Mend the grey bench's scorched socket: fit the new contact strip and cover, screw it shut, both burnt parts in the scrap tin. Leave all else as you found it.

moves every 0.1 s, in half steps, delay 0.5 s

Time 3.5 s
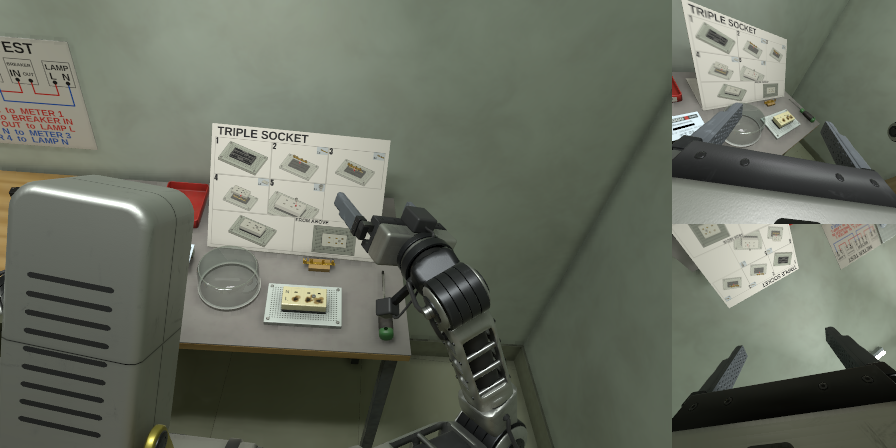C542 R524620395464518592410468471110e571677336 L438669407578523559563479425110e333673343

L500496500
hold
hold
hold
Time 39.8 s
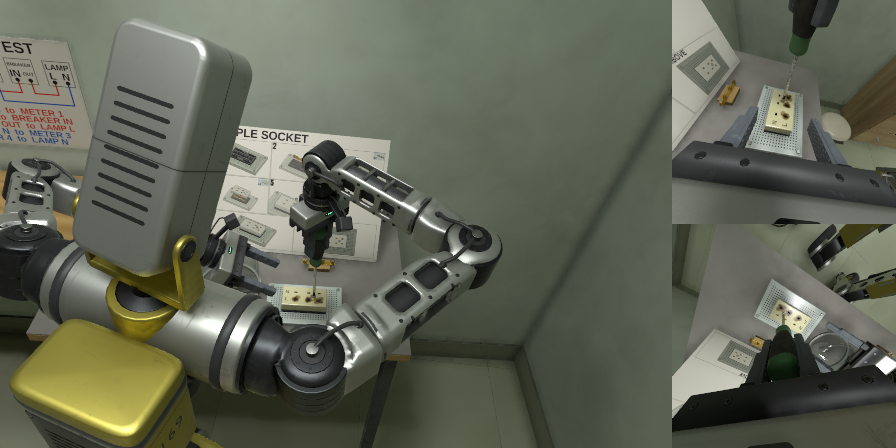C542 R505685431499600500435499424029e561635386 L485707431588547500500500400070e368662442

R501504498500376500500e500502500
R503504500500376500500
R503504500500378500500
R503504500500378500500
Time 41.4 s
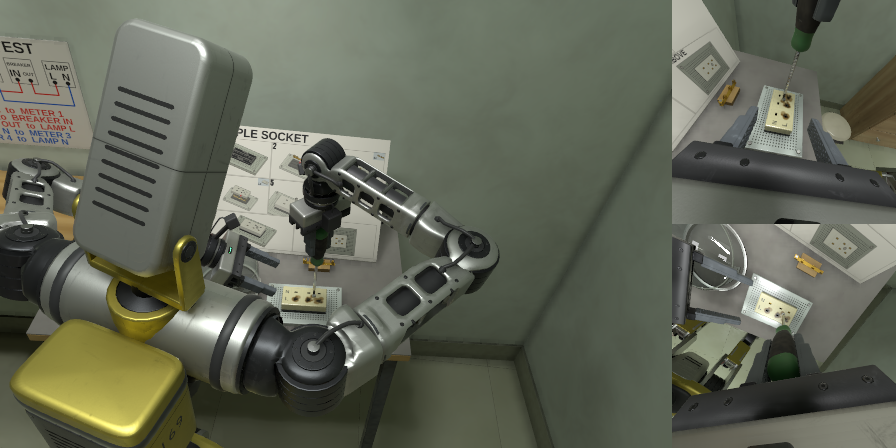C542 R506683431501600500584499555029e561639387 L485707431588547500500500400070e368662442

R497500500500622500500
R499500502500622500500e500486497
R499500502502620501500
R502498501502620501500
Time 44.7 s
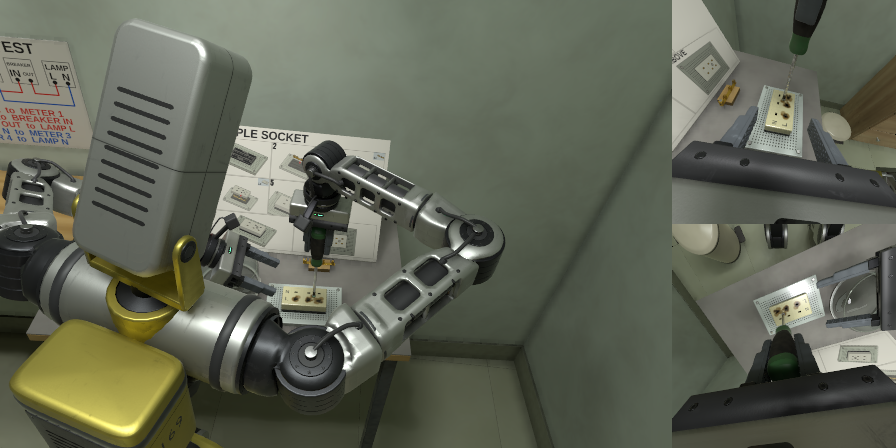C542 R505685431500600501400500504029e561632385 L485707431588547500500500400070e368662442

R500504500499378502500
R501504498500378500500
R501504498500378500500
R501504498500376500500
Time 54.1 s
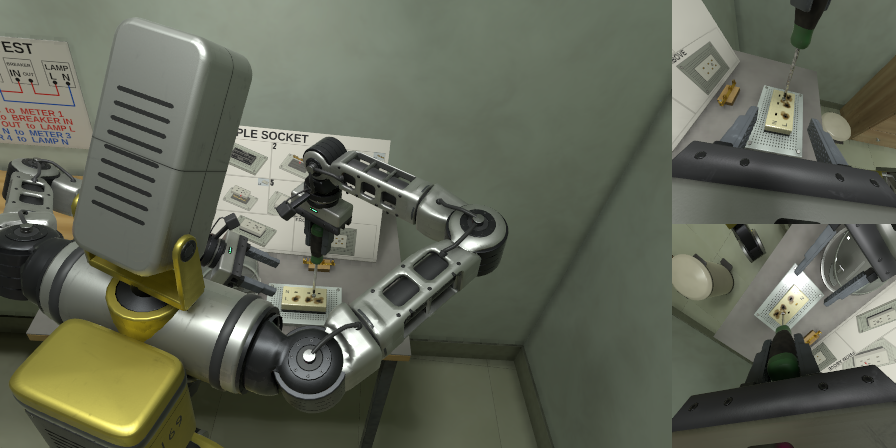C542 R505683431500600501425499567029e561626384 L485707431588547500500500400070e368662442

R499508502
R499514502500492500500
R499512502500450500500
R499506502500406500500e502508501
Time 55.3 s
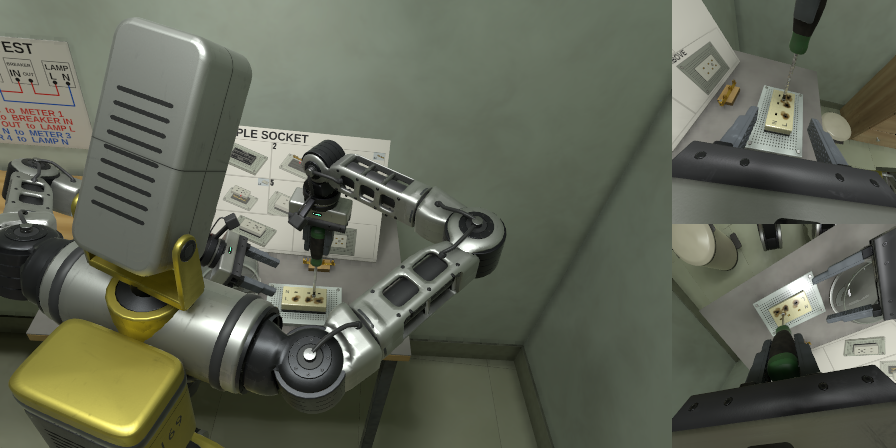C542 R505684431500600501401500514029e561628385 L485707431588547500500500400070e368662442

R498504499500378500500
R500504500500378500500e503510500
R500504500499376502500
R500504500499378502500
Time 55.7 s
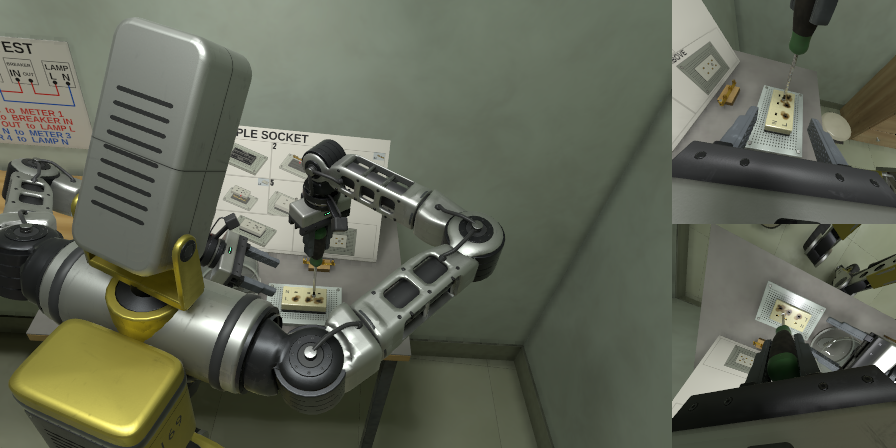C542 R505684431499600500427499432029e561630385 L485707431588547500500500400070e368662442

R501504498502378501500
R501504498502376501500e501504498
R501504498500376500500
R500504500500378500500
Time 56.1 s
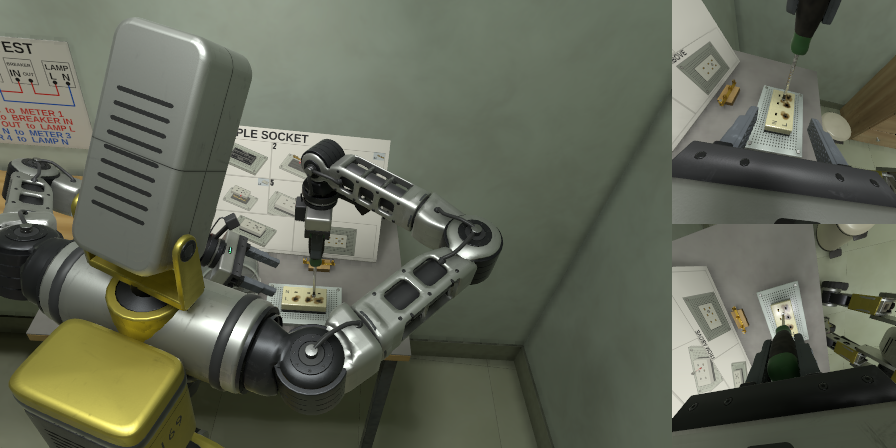C542 R505684431500600499507499400029e561633386 L485707431588547500500500400070e368662442

R502504501500378500500
R502504501499378502500
R502504501502378501500
R500502500502386501500e503504497
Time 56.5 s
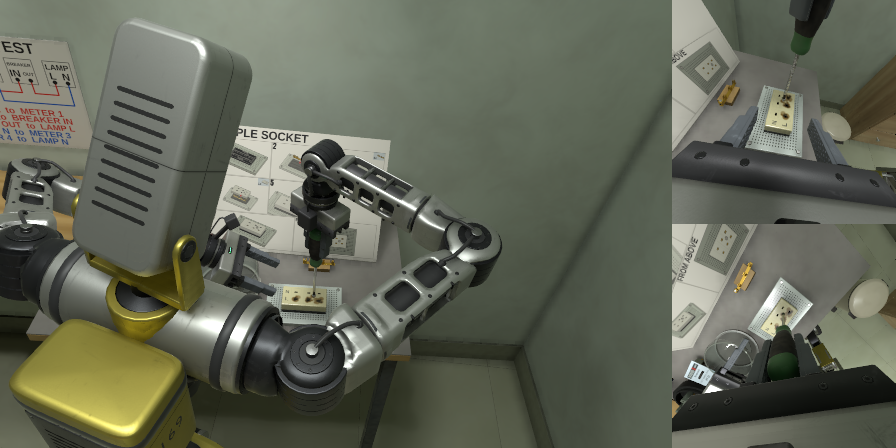C542 R505684431501600499583499444029e561634386 L485707431588547500500500400070e368662442

R500496500502426501500
R500490500500480500500
R500488500500544500500
R500492500500594500500
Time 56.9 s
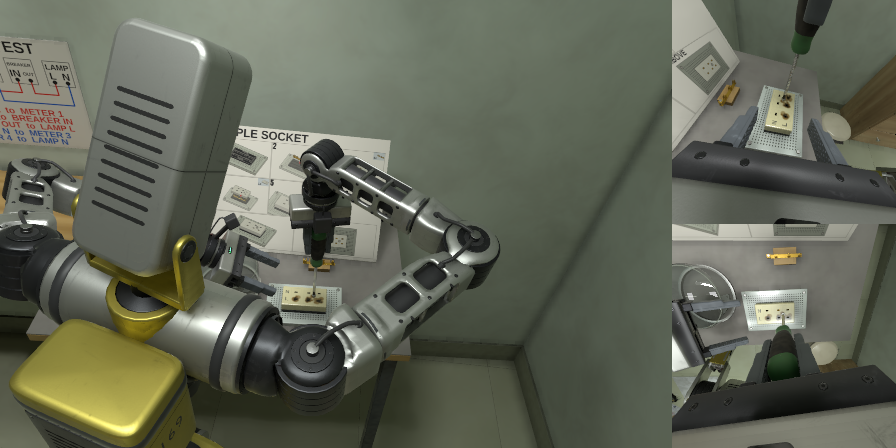C542 R505684431501600499596499528029e561636387 L485707431588547500500500400070e368662442

R498496499500618500500
R497498500500622500500e497486500
R497500500500620500500
R499500502502620501500
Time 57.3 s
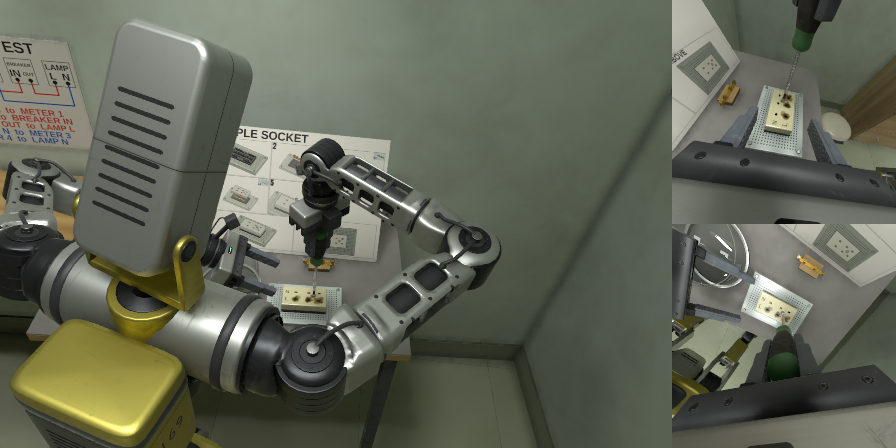C542 R505683431502600500579499562029e561636386 L485707431588547500500500400070e368662442

R499500502502622501500
R500500500500622500500
R500500500500622500500e500486497
R499500502500622500500
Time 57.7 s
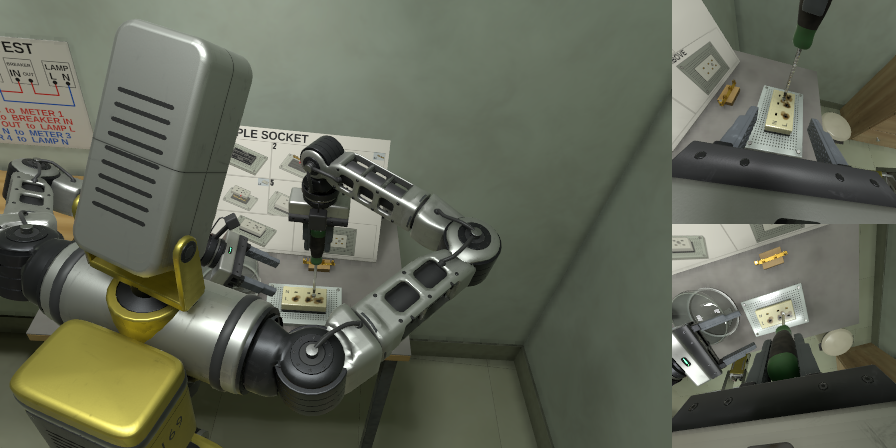C542 R505682431501600499600499493029e561634387 L485707431588547500500500400070e368662442

R499498502500622500500
R500500503500620500500
R502500501500620500500
R502500501500622500500e502486494
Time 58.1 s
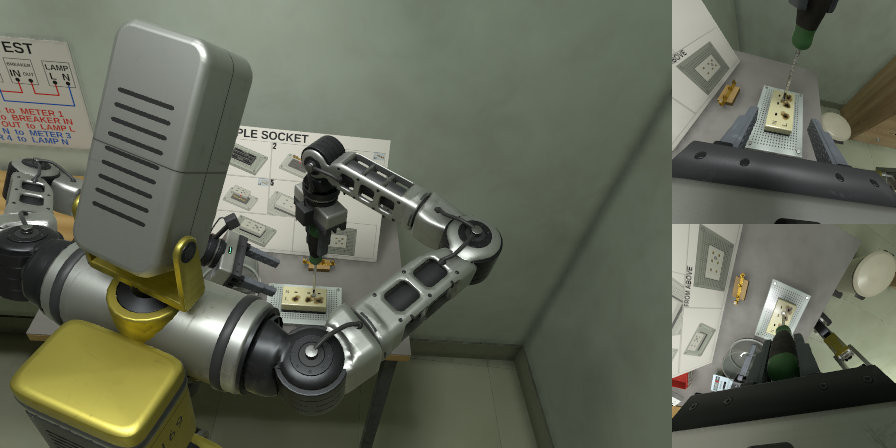C542 R505683431500600499548499412029e561633386 L485707431588547500500500400070e368662442

R502498501500622500500
R502498501500622500500
R501500498500622500500e500484494
R501500498501622498500
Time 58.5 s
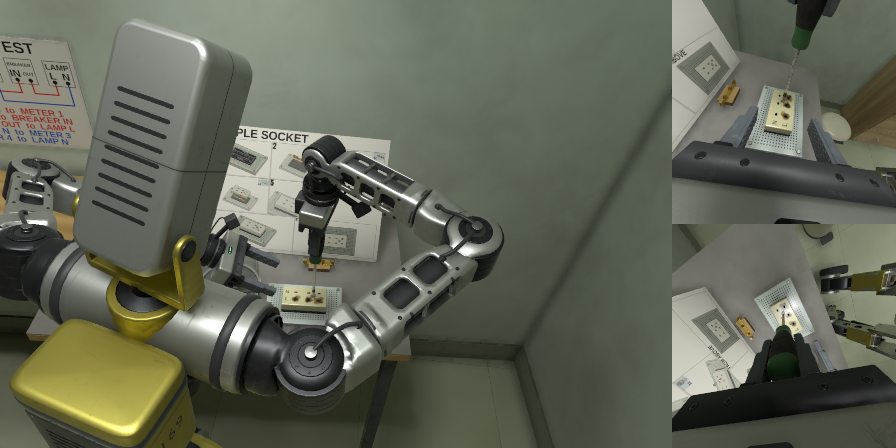C542 R505683431499600499462499408029e561631386 L485707431588547500500500400070e368662442

R500500500501622498500
R502500501500622500500
R501500498499622502500e494480498
R501498498500612500500
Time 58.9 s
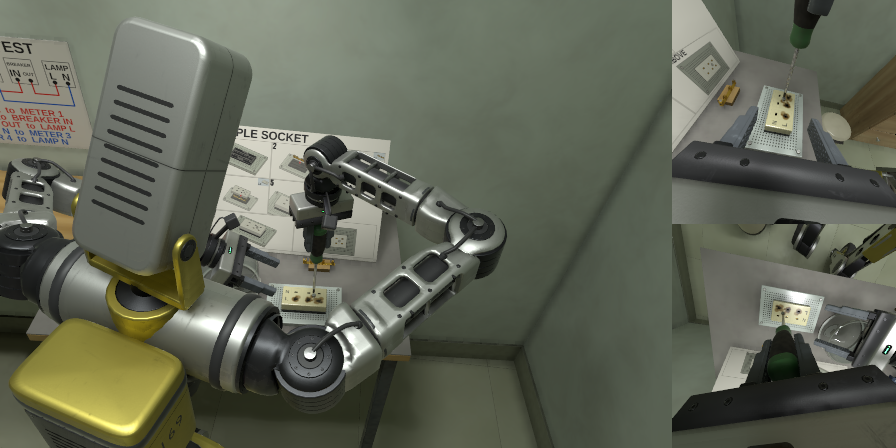C542 R505682432499600500408499462029e561628385 L485707431588547500500500400070e368662442

R500498500500572500500
R500500500
hold
R500500500500500500500
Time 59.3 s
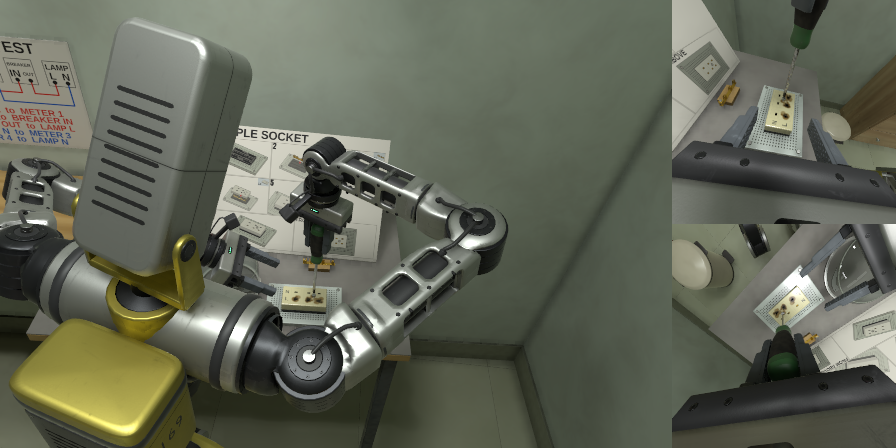C542 R505683431500600501418499558029e561625384 L485707431588547500500500400070e368662442

R500500500
R501508498
R501516498499492502500
R502512501499450502500
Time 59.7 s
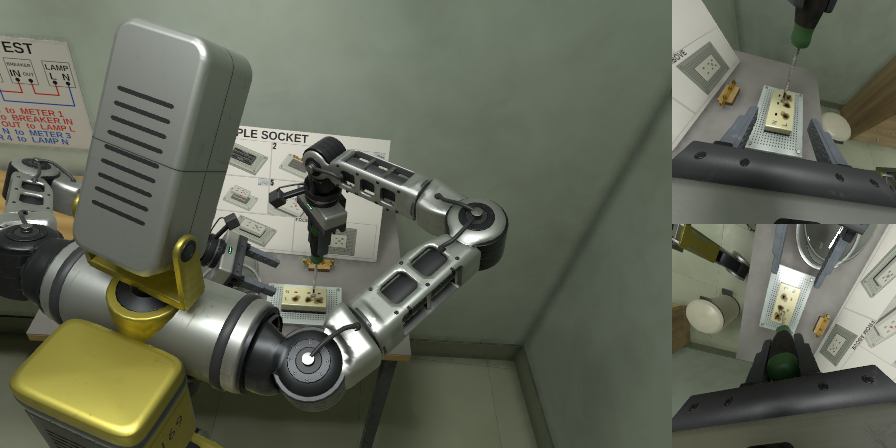C542 R506683431500600501450499587029e560622384 L485707431588547500500500400070e368662442

R499504502499406502500
R499504502502384501500
R498504499502378501500
R498504499500376500500e500510503
R497504500500376500500
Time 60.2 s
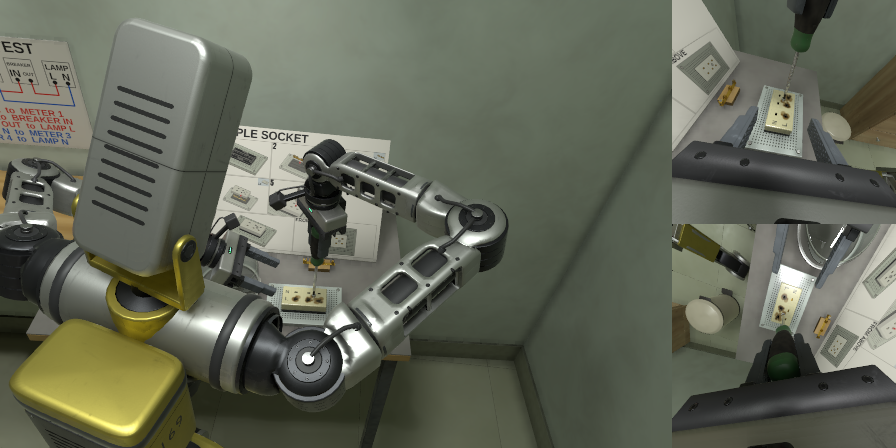C542 R506684431500600501448499586029e560623384 L485707431588547500500500400070e368662442

R498504499499376502500
R500504500499376502500
R498504499500378500500
R498504499500378500500
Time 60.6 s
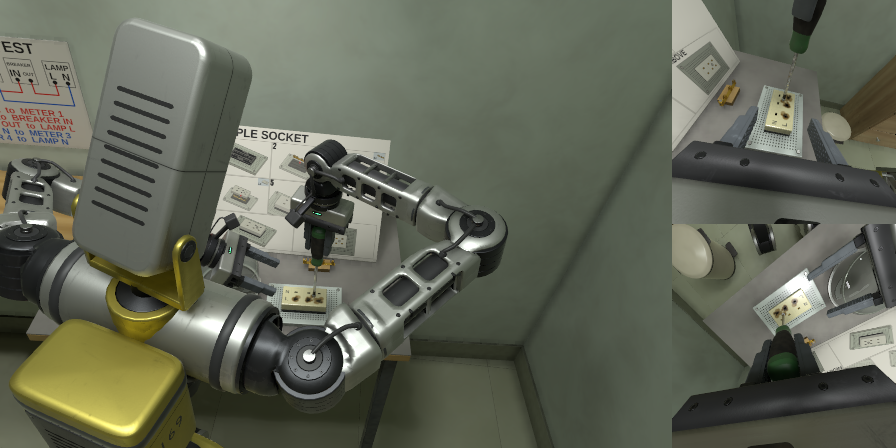C542 R506684431499600500403499526029e561627384 L485707431588547500500500400070e368662442

R500504497500376500500e500508503
R501504498500376500500
R501504498500376500500
R501504498498378499500
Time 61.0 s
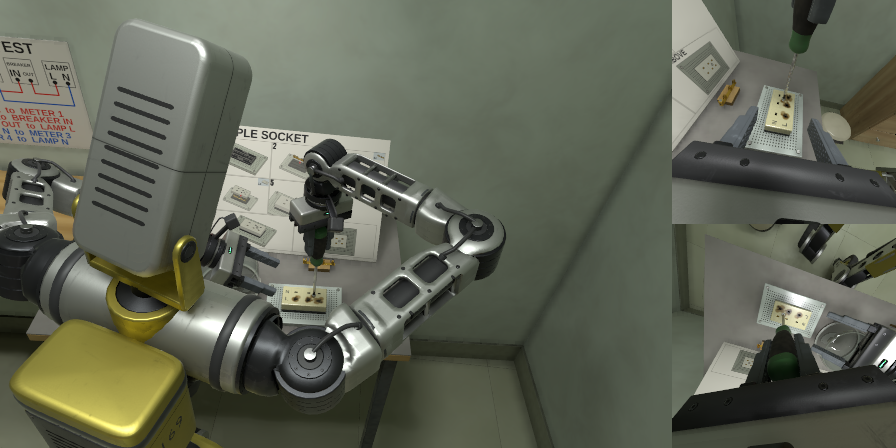C542 R505684431499600499420499441029e561629385 L485707431588547500500500400070e368662442

R501504498498378499500
R501504498500376500500e500504500
R501504498500376500500
R503504500501376498500
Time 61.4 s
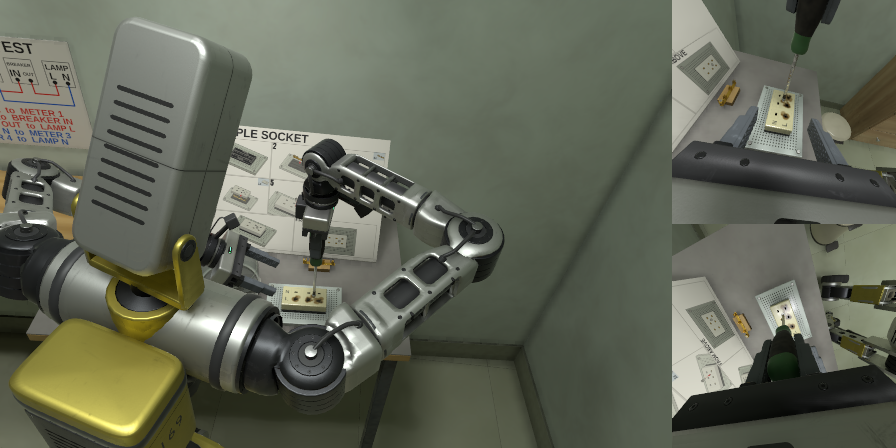C542 R505684431500600499496499400029e561631386 L485707431588547500500500400070e368662442

R503504500501376498500
R503504500500378500500
R502504501501378498500
R502504501501386498500e500504500
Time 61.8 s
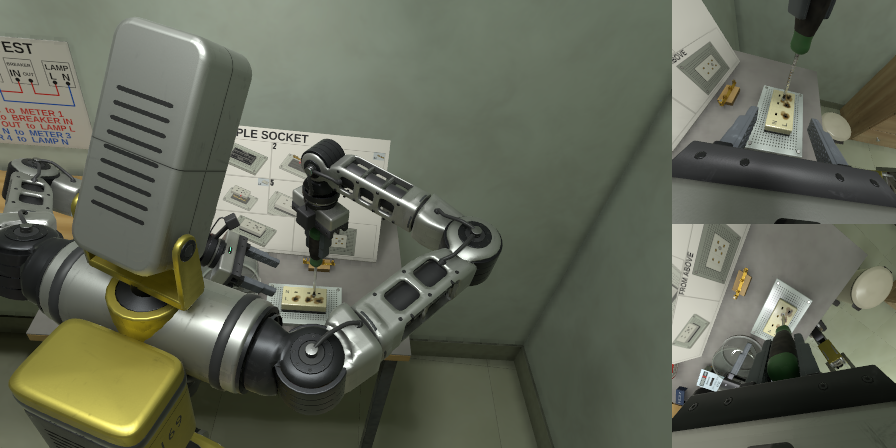C542 R505684431501600499575499434029e561633386 L485707431588547500500500400070e368662442

R502504501501426498500
R502504501500470500500
hold
hold
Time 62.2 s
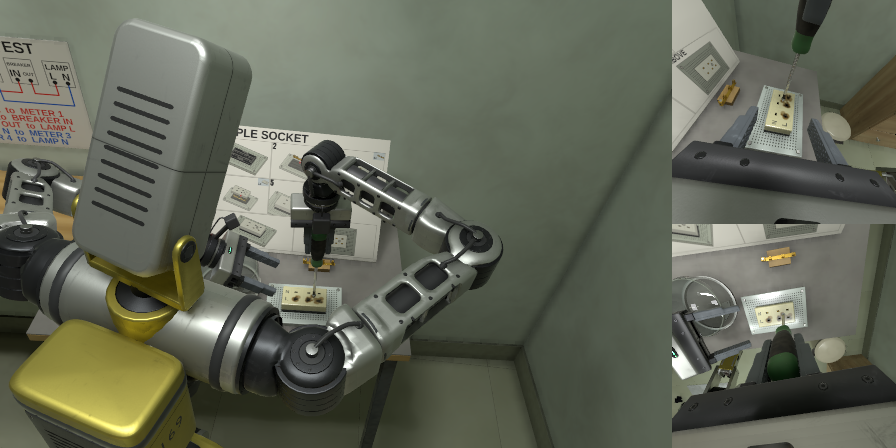C542 R506684431501600500598499518029e562636386 L485707431588547500500500400070e368662442

R502480501
R509458502503502500500 L504502501502500501460
R537454506511514496500 L524506500501500511460e534498516
R569470510522530493500 L547510498500500521461e567494530
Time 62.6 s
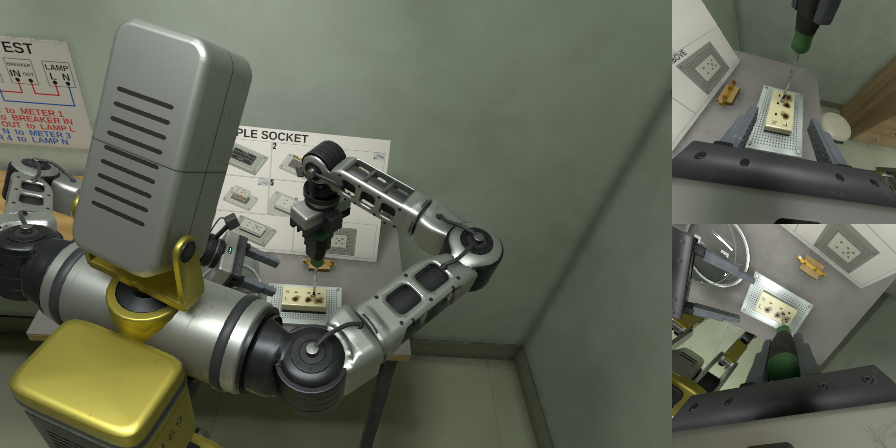C542 R506684431501600501575499567029e562636386 L485707431588547500500500400070e368662442

R592482514529538494500 L562514499500500527500e595480538
R602486514534540495500 L565516499500500527500e604466536
R606486516535542496500 L562516499500500527500e609460527
R606486516535542499500 L555512498500500524500e595464516
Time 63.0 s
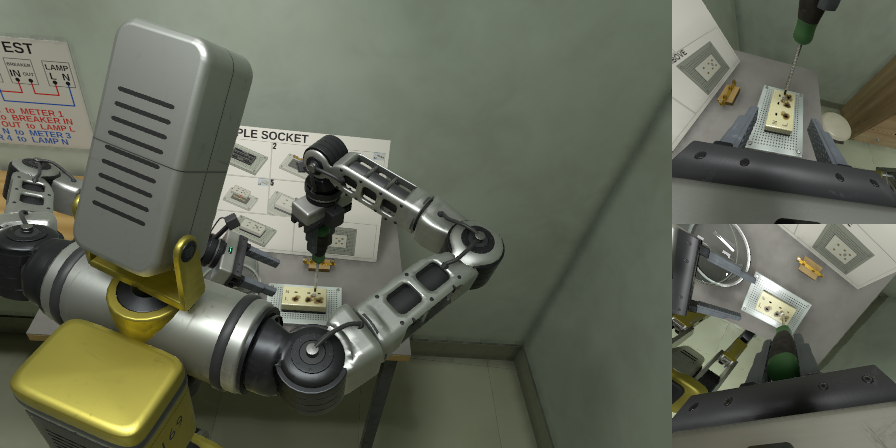C542 R506680431501600502575499566029e562634385 L485708431588547500500500400059e368662442

R606486516537540503500 L533508499500500516500e557476508
R606486516539540505500 L510502501e520492502
R604484514539538507500
R600484513537534509500
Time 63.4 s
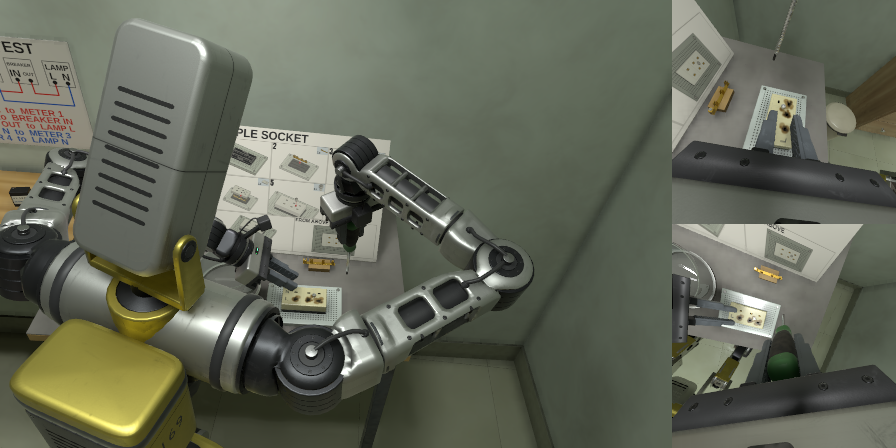C542 R524675434508598520588484544029e570633372 L497710431579562500500500400020e386658449

R587486513533530508500
R569490510526524507500
R539494507516514503500
R513498501
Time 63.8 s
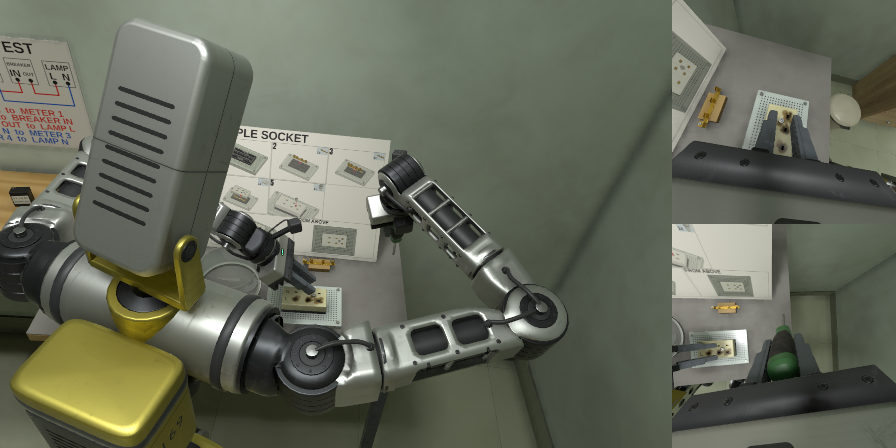C542 R547672437516589542597479510029e577637354 L504712431571571500499500400020e399653451

R500498500
hold
hold
hold
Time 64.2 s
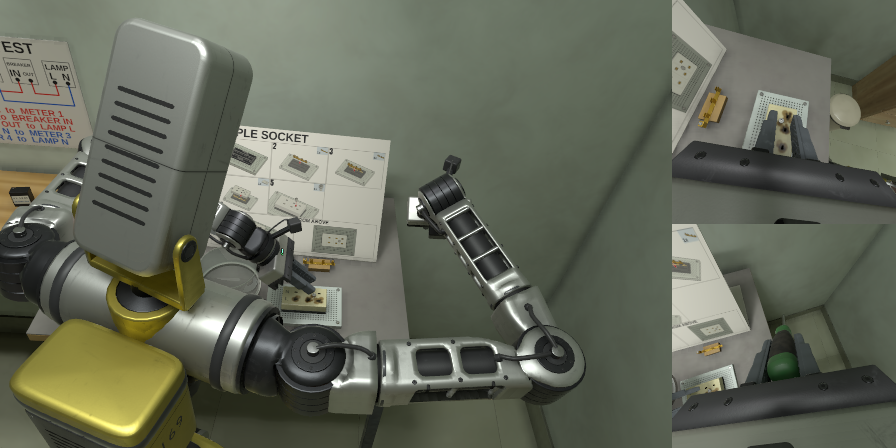C542 R566669440522578558598485483029e579640341 L504712431571571500499500400020e399653451

L511518499
L521534500
L517536499500502500500
L507528498
L501516498
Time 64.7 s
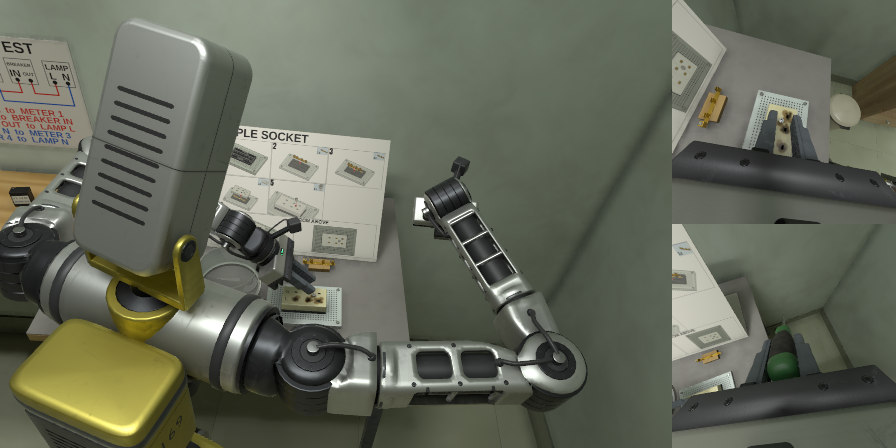C542 R567669440523577560597486481029e579641340 L504712431571571500499500400020e399653451

hold
hold
L500502503502500501480
hold
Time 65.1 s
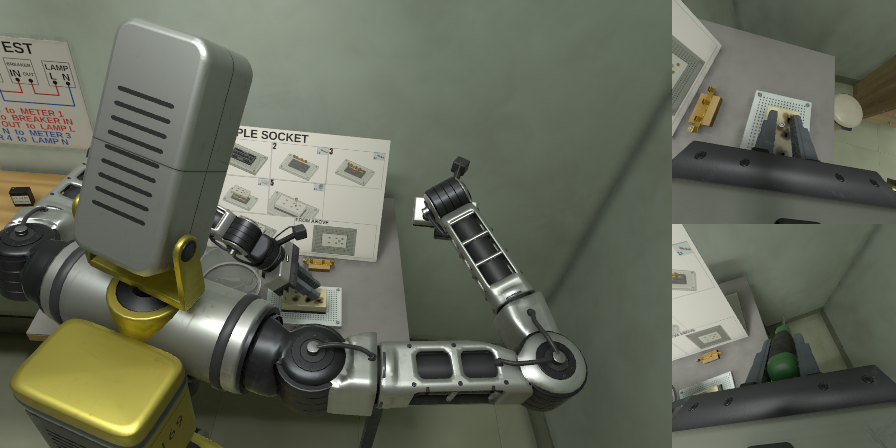C542 R567669440523577560597486481029e579641340 L507717431571571499499500400020e402657451

hold
hold
hold
hold
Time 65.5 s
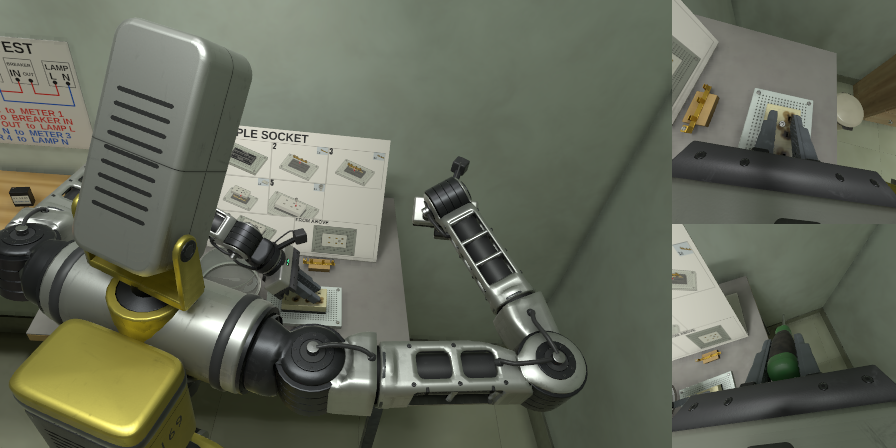C542 R567669440523577560597486481029e579641340 L507719431571570499499500400020e402659450

L500498500
L500494500
L500492500
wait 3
L497486500
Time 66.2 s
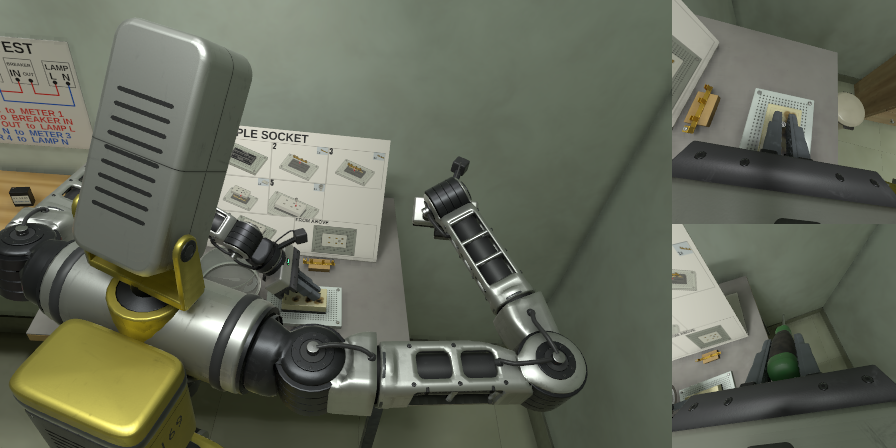C542 R567669440523577560597486481029e579641340 L507719431570571499499501400008e403659450

L492474503498498499500
L473472513500494500500e473478503
L451478526500492500500e451476502
L429478536500488500500e425476498
L414476544500486500500e407476491
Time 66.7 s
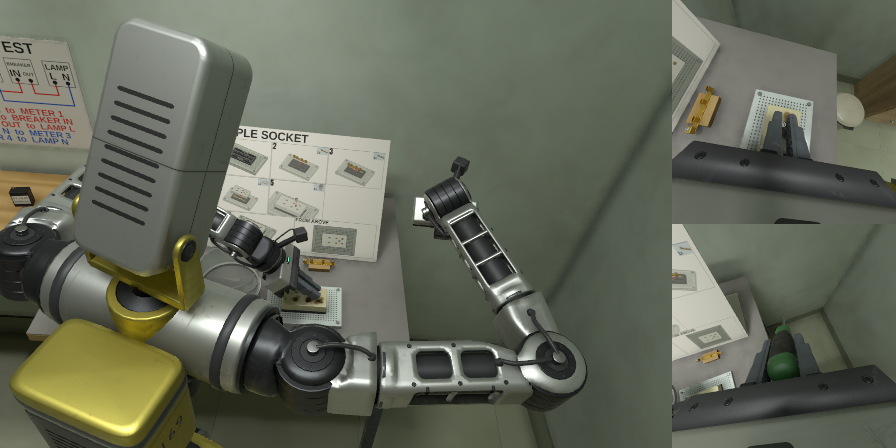C542 R567669440523577560597486481029e579641340 L507718431571571499499501400008e402658451

L407474549500484500500e401472482
L407474549500484500500
L404476549499484502500
L404480549499486502500
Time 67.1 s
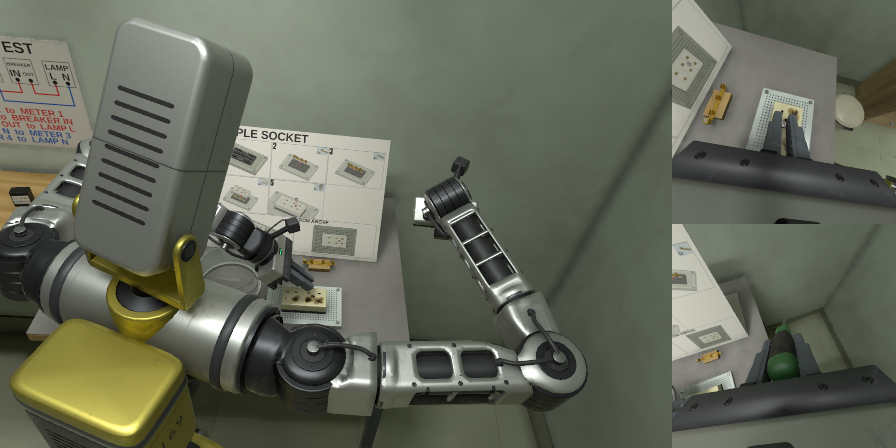C542 R567669440523577560597486481029e579641340 L502713434571571502502501400008e396654451

L404482549500486500500e410474454
Re500500500 L404486549500484500500e416476445
Re500502500 L401492549500484500500e421484439
L400496551500484500500e428492434
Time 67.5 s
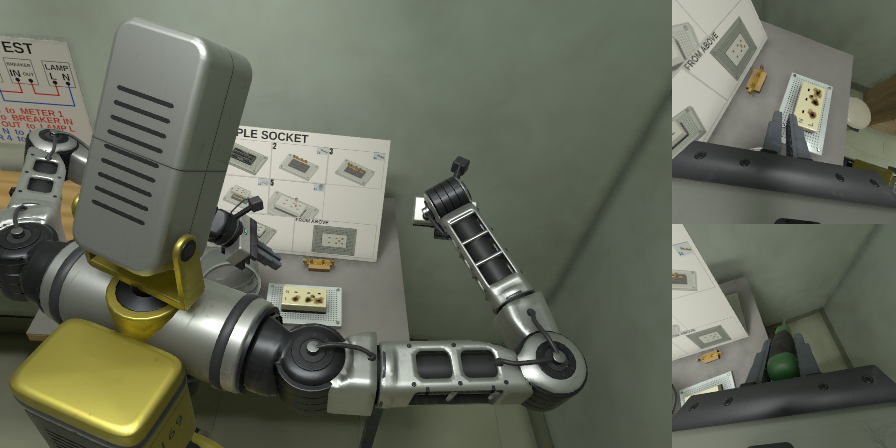C542 R567669440523577560597486481029e579641340 L483707444570570510514501401008e375648448

L401498552500484500500
L403500550500484500500
L401502549499484502500
L400500551500484503500
